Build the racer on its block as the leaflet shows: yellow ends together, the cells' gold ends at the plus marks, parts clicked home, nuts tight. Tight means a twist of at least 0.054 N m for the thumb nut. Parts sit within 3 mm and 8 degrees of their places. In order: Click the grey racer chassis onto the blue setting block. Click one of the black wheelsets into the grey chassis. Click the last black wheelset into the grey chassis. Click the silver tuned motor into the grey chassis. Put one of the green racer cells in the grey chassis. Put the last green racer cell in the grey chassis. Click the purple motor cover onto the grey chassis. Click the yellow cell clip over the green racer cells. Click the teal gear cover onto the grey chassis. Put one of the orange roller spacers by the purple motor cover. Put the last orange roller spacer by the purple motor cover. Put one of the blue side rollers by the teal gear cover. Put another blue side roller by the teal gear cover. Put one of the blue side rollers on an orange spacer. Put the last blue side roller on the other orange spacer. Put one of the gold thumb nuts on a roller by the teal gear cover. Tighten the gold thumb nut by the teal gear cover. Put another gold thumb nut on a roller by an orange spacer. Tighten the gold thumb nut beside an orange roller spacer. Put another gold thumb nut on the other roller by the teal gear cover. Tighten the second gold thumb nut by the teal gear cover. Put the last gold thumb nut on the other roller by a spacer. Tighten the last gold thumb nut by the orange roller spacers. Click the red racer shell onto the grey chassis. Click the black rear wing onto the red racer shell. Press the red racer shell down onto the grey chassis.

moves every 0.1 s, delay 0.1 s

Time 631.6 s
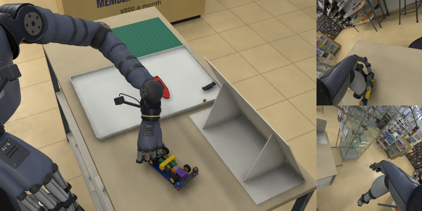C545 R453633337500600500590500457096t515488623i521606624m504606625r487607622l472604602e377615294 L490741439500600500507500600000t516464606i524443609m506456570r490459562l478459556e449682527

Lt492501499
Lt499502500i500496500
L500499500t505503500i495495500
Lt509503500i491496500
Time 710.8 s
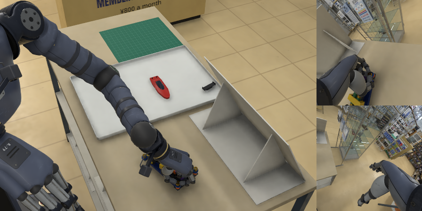C545 R453633337500600500590500457096t515488623i521606624m504606625r487607622l472604602e377615294 L516739413500600500401500512002t517466607i520443608m507455570r490458563l479460556e457699489

Lt500501500i501497500
Lt499502499i501496499
Lt500502499
Lt501501500i499498500
Lt503501500i498499500
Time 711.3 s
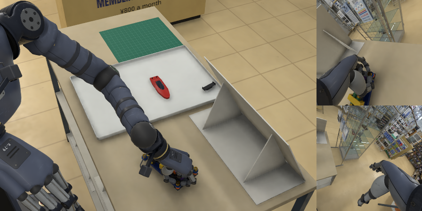C545 R453633337500600500590500457096t515488623i521606624m504606625r487607622l472604602e377615294 L516739413500600500401500512006t517468606i520439607m507455570r490458563l479460556e457699489

hold
Lt502499500i499501500
Lt501496499i500505499
Lt500492498i501509498
Lt500490497i501510497
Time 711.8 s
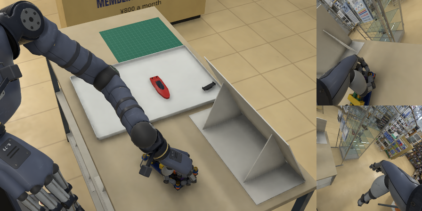C545 R453633337500600500590500457096t515488623i521606624m504606625r487607622l472604602e377615294 L516739413500600500401500512004t520467606i519442607m507455570r490458563l479460556e457699489

Lt498492497
hold
hold
hold
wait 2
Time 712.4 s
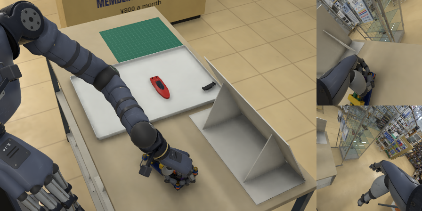C545 R453633337500600500590500457096t515488623i521606624m504606625r487607622l472604602e377615294 L516739413500600500401500512002t519466606i519443607m507455570r490458563l479460556e457699489

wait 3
Lt501495497i501505497
Lt501499499i501500499
Lt501502500i500496500
Lt500502500
hold
hold
Li500499500
Li500499500
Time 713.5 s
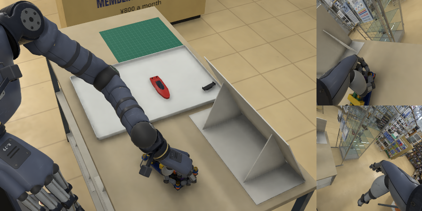C545 R453633337500600500590500457096t515488623i521606624m504606625r487607622l472604602e377615294 L516739413500600500401500512006t519468606i518438607m507455570r490458563l479460557e457699489

Lt499501500i499499500m500501502r500501501l500500501
Li499498500m499501504r500500502l500500502
Lt499501500m499501504r500500502
Lt499495500i500505500r500501502l500501502
Li501505500
hold
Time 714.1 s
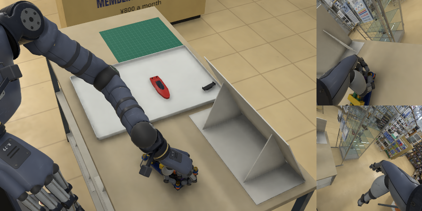C545 R453633337500600500590500457096t515488623i521606624m504606625r487607622l472604602e377615294 L516739413500600500401500512004t517467606i518439608m506456574r490459565l478460559e457699489

Lt500502500i500505500
Li500505500
Lt501500499i500501499
Lt501496498i501501498m500500499r500500499l501500499
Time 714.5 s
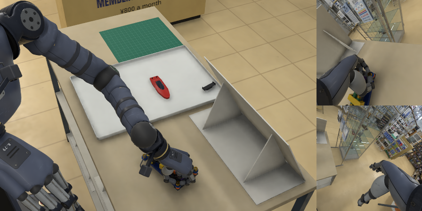C545 R453633337500600500590500457096t515488623i521606624m504606625r487607622l472604602e377615294 L516739413500600500401500512003t517468607i518443608m506456574r490459566l478461559e457699489

Lt501493497i501503497m500500497r500500497l501500497
Lt500494497
Lt500494498i500505498m500500497r500500497
Li501506498m500500497r500500497l501499498
Lm500500497l501499498
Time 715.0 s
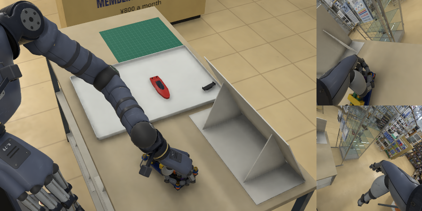C545 R453633337500600500590500457096t515488623i521606624m504606625r487607622l472604602e377615294 L516739413500600500401500512001t518466606i519443607m506456570r490459562l479461556e457699489

Lm500500497r500500497l500499498
Lm500500497l500500498
Lm500500497r500499497l500500498
hold
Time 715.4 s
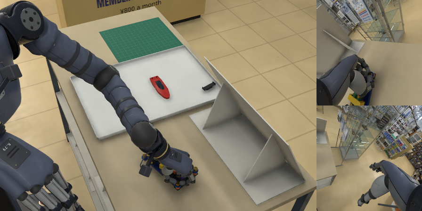C545 R453633337500600500590500457096t515488623i521606624m504606625r487607622l472604602e377615294 L516739413500600500401500512001t517466606i519443608m506456566r490459559l479460554e457699489

Lm500500497r500499498l500499498
hold
hold
Lm500499499r499499499l500499499
hold
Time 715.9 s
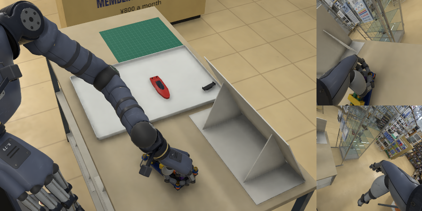C545 R453633337500600500590500457096t515488623i521606624m504606625r487607622l472604602e377615294 L516739413500600500401500512002t517466606i519443608m506455562r490458556l478458551e457699489

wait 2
Lt501496498i501503498m500500501r500500501l500500501
Lt500501500i500496500m500500502r500501502l500501502
Lt500502500i500495500m500501503r500501503
Lt501502500i499496500l501501502
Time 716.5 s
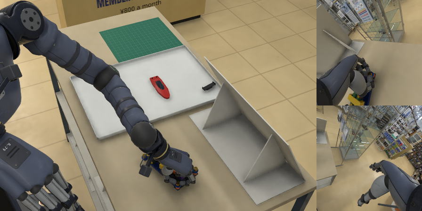C545 R453633337500600500590500457096t515488623i521606624m504606625r487607622l472604602e377615294 L516739413500600500401500512004t518467606i519440608m506456564r490459558l478459552e457699489

Lm500500502r500500502
Lt502501500i499500500m500500502r500500502l501500501
Lt502500500m500500502l500500501
Lt501497499i500504499l500500501
Lt500494498i501508498m500500501r500500501
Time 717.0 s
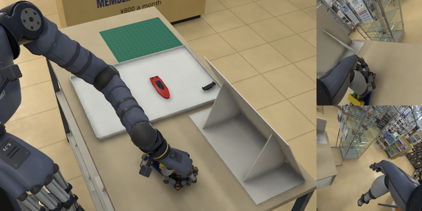C545 R453633337500600500590500457096t515488623i521606624m504606625r487607622l472604602e377615294 L516739413500600500401500512005t520468606i518440608m506456567r490459561l478459554e457699489

Lt500491497i502511497m500500501
Lt498492497r500500501l501500501
Lm500500501
Lt498492497
